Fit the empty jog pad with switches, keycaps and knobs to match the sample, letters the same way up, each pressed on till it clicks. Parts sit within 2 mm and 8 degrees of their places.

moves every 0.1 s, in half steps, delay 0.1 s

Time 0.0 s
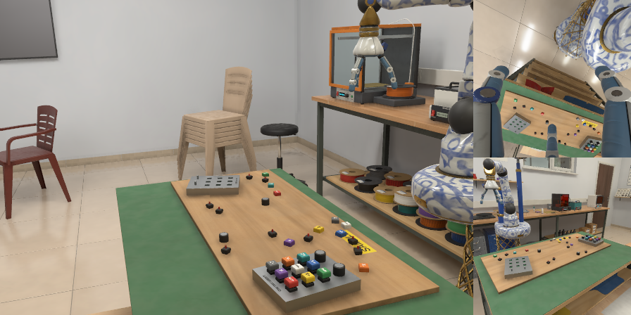C514 R602538611501600500520500402142t500418647i571541647m429541647e680477590

hold
R500500500500480500500t500506500i495497500m505497500
R500500500500450500500t500512500i490494500m510494500
R500500500500450500500i490494500m510494500
Rt500509499i491495499m509495499
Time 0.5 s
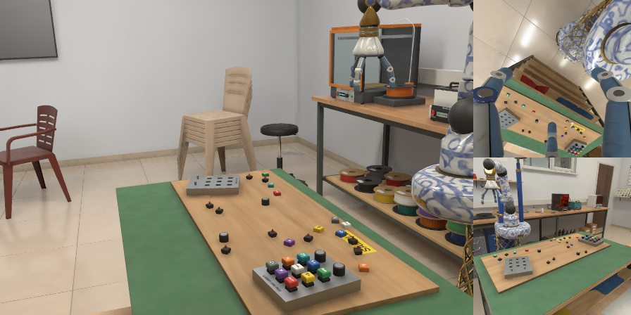C514 R602538611501600500541500409131t500427647i564537647m436537647e680477591

Rt500506500i491495500m509495500
R500500500500500500500t500506500i490495500m510495500
Rt500506500i490494500m510494500
Rt500507500i490494500m510494500
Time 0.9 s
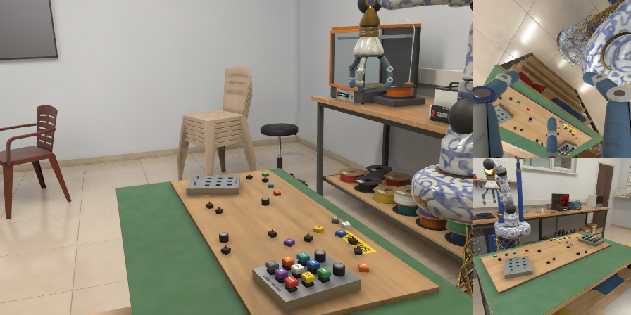C514 R602538611501600500546500411109t500435647i553531647m447531647e681478592

Rt500507500i490494500m510494500
Rt500508500i490494500m510494500 B504500501
Rt500508500i490494500m510494500 B512499503
Rt500509500i490494500m510494500 B521498505
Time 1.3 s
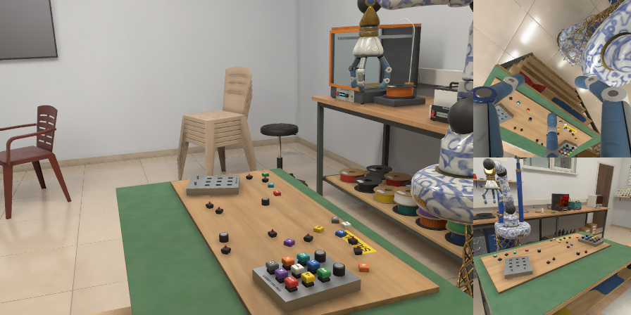C514 R601538610501600500547500411085t500444647i541524647m459524647e680478591

Rt500509500i489494500m511494500 B529498507
Rt500509500i489494500m511494500 B536498509
Rt500512500i489494500m511494500 B541498510
Rt500512500i489494500m511494500 B545497511
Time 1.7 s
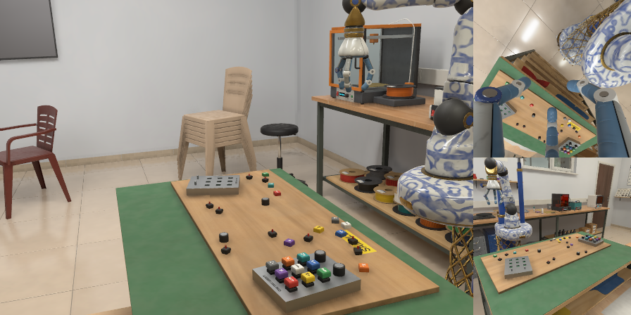C514 R587538606501600500549500413059t500455647i529517647m471517647e668478590

Rt500512500i495497500m505497500 B547497512
Rt500512500i495497500m505497500 B547497512
Rt500512500i497498500m503498500 B545498511
Rt500503499i494497498m506496498 B540498510
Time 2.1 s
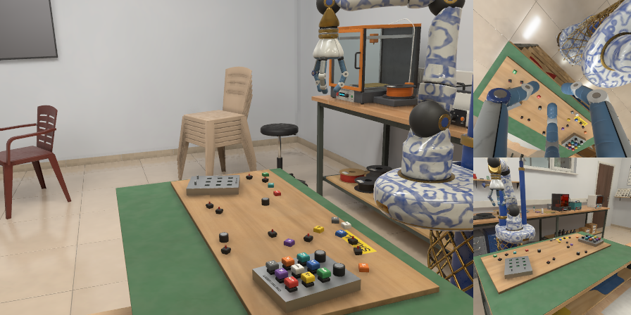C514 R566538600501600500551500414037t500470647i521513647m479513647e649478586

Rt500512495i481489491m518489491 B535498508
Rt500504500i499500500m501500500 B527498506
Rt500509497i492495496m508495496 B519499504
Rt500496502i509505504m491505504 B509499503
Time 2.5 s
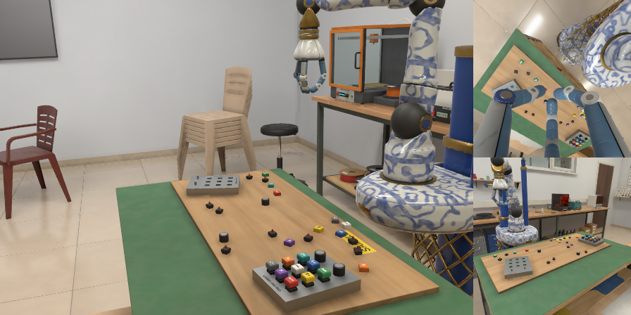C514 R552539595501600500553500415016t500479645i511507644m488507644e634478583

Rt500498502
hold
Rt500500501
hold
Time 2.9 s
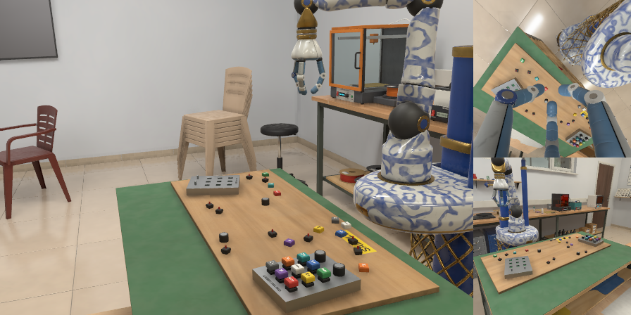C514 R551538595501600500554500416027t500477647i518510646m482510646e631478583

hold
R492510501500498500500
R482522501500496500500
R469540501500492500500
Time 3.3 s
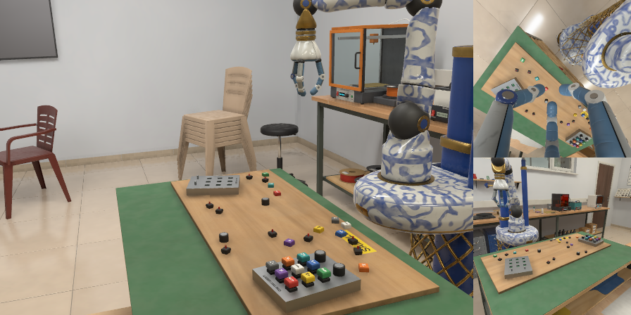C514 R550540595501600500554500416027t500478647i518511646m481511646e631477583

R459558501500490500500
R449580504500488502500
R443598503502486502500
R440608504502484502500
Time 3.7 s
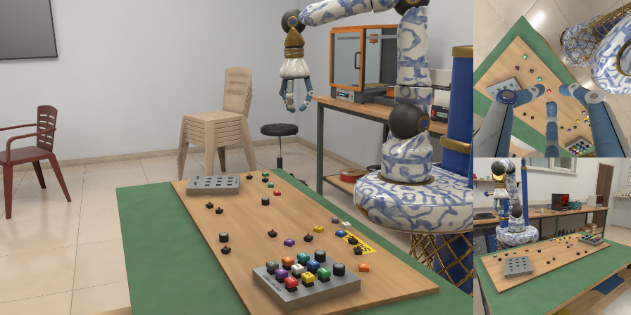C514 R541554595501600499561499421028t500478647i519511646m481511646e620476578

R441614502502484502500
R440618504502484502500
R442620505501486504500
R448608506501488504500
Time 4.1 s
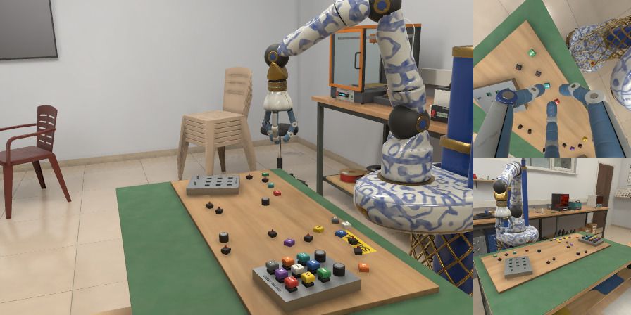C514 R529579596502600500570499428028t500478647i519511646m481511646e598480567

R459590503502490502500e425534500
R469566501500492502500e451524514
R480544501499494504500e472514520
R490522500e489504516
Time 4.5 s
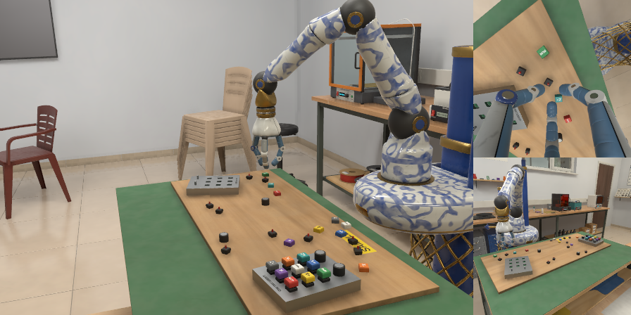C514 R520597596501600500574499433028t500478647i519511646m481511646e580487566

Re500500512
hold
hold
hold
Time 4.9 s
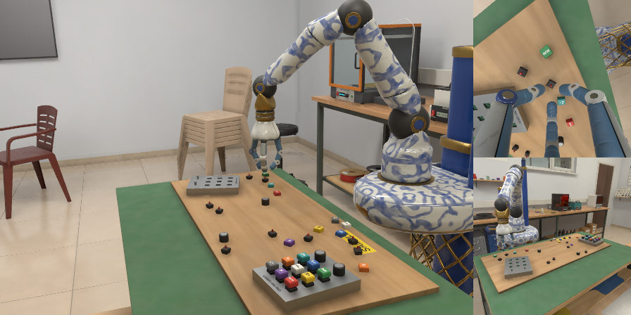C514 R520598596500600500575500434028t500478647i519511646m481511646e579487568

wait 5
R498520500e491504515
R498540500500502500500e482510521
R500542502e480512521
R500532500e487508518
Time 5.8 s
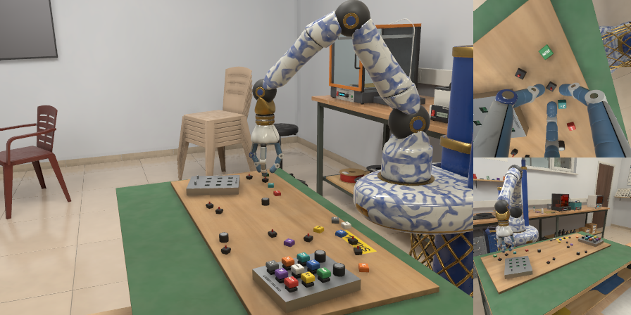C514 R519603596500600500575500433028t500478647i519511646m481511646e577488571

R500522500e491506517
R500514500e496504512
R500506500
hold
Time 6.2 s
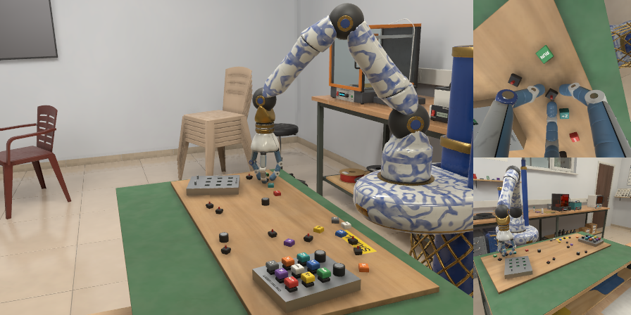C514 R519608596500600500574500433028t500478647i519511646m481511646e575490574

hold
Rt500505500i496498500m504498500
hold
Rt500505500m504498500
Rt500505500i496497500m504498500
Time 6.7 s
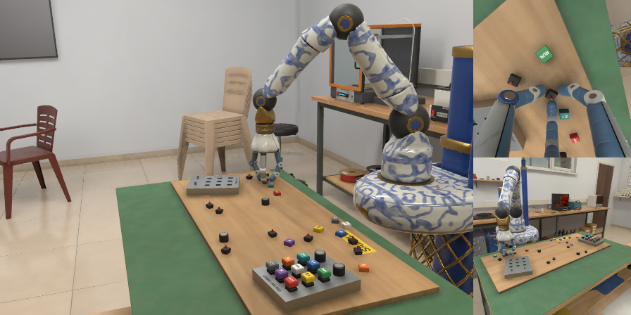C514 R519608596500600500574500433022t500481647i517510647m483509646e575490574

Rt500505500i496498500m504498500
Rt500503500i498499500m502499500
Rt500503498i496498497m504498497
Rt500505496i492495495m508495495
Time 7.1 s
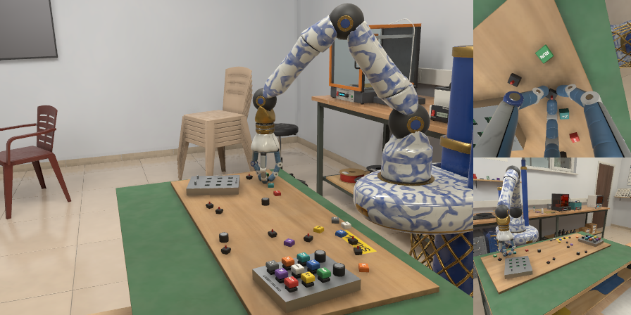C514 R519608596500600500574500433017t500485647i515509647m485509647e575490574

Rm509495495
Rm508496496
Rt500505498
hold
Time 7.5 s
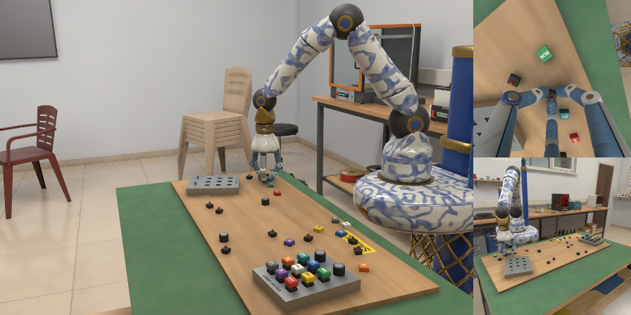C514 R519608596500600500574500433015t500485645i514508646m486508646e575490574

hold
R500480500
R498460500500502500500
R485448491500508500500
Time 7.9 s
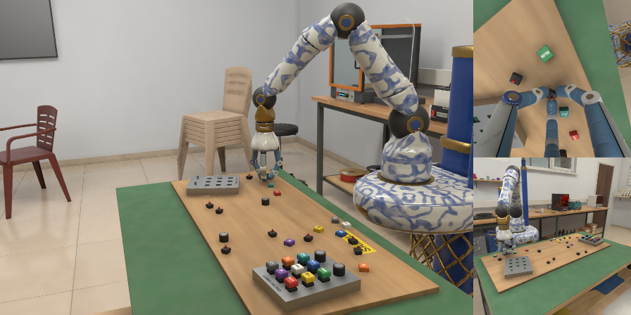C514 R519605596500600500574500433015t500485646i514508646m486508646e576489574

R468450485500518500500
R445460475500530500500
R428472468498538500500i492497496
R411486461498548500500
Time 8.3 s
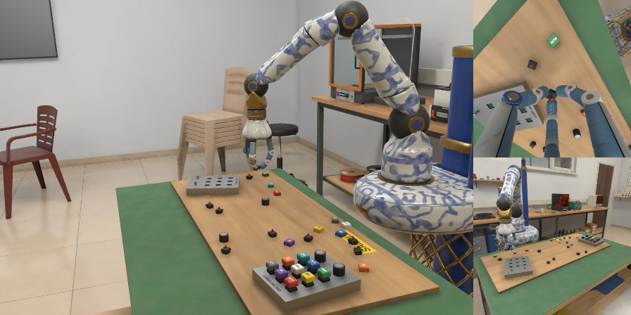C514 R511596592500600500562500422015t500485646i514508646m486508646e577489572

R400496455500554500500
R395500450500556500500
R396500452500556502500
R408502458500550502500
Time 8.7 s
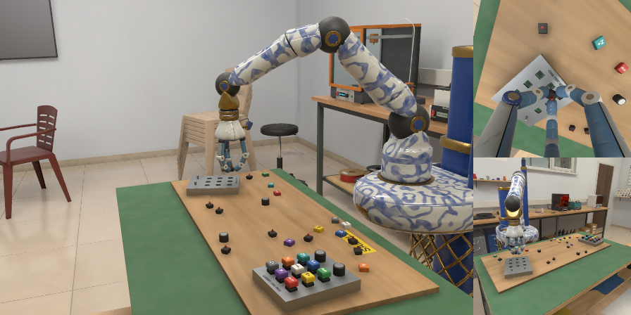C514 R490594582501600500527500404015t500486646i514508646m486508646e564499566

R425506465500542502500e451560480
R447512477499530504500e464548484
R464516484499520504500e477534492
R481512493e488518498
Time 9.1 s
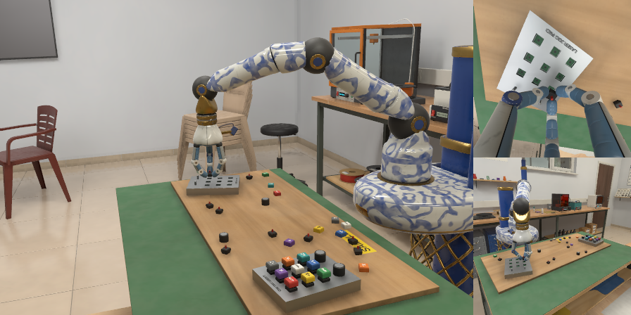C514 R475596575501600500499500400015t500486646i514508646m486508646e553512562

R494506499
R500502500
hold
hold
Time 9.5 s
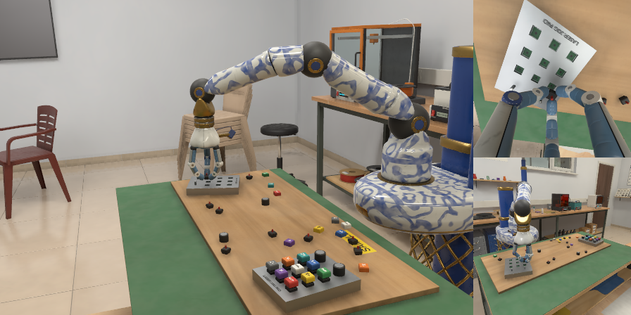C514 R474598575500600500497500400015t500486646i514508646m486508646e551514561

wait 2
R500512502500502500500
R499522504
R500522502500502500500i491498496m508497496
R502514500
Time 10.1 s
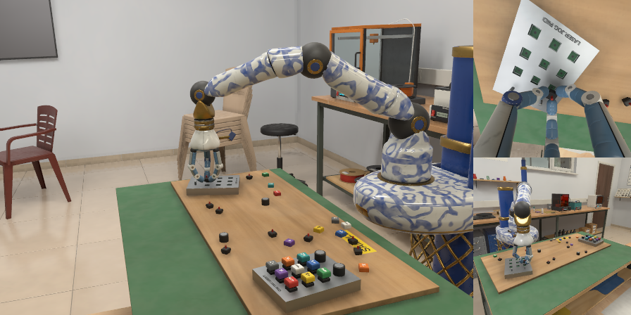C514 R474600575500600500496500400015t500486646i514508646m486508646e551515562

R502508500
R500506500
hold
Ri492497497
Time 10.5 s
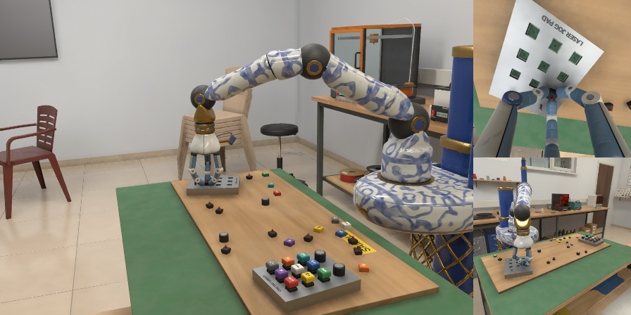C514 R474603575500600500496500400015t500486646i513509646m486508646e550515561

hold
hold
Rt500502499i496498498m504499498
Rt500499500i500500499m501500500
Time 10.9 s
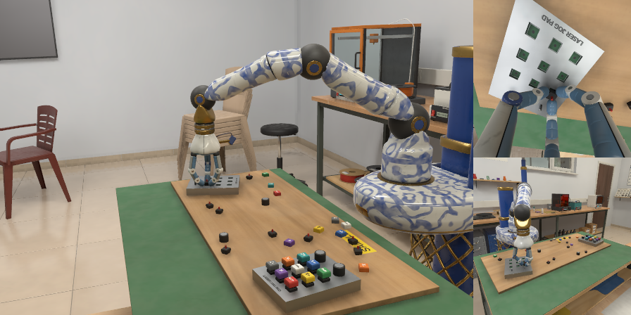C514 R474602575500600500496500400015t500486646i513509646m486508646e550516561

Ri501501500m499500500
Rt500498500i502501500m499501500
Rt500498500m498501500
Rt500498500i502501500m498501500
